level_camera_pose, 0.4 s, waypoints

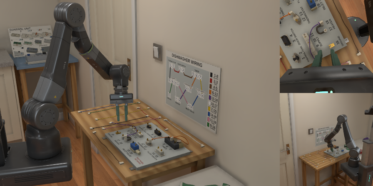R -94 641 1427, 3 95 -32, -100 0 -9, 26. Base. Camera 723, 0 34 94, 100 1 0
R476660607503595468400500491026 B500500500

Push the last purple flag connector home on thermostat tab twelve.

R468664633480578441405500532026
